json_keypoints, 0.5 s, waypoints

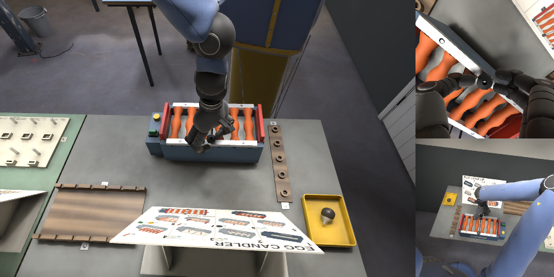R 631 -26 949, 0 -1 -100, 84 -54 0, 35, tips 0 -29 159, 15 28 160, -15 28 160. Base. Camera 1013 112 1570, -52 -20 -83, -34 94 -2
{"arm": {"points": [630.7, -25.4, 1069.1, 607.9, -11.1, 949.0, 654.0, -41.0, 949.3], "thumb": [0.0, -29.4, 158.6], "index": [15.2, 28.3, 160.1], "middle": [-15.2, 27.8, 160.1]}, "base": [0.0, 0.0, 0.000]}

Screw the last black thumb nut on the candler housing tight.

{"arm": {"points": [631.2, -25.3, 1068.9, 607.2, -15.2, 948.8, 655.5, -36.6, 948.9], "thumb": [0.0, -27.3, 158.6], "index": [15.2, 26.4, 160.2], "middle": [-15.2, 25.8, 160.1]}, "base": [0.0, -0.1, 0.000]}
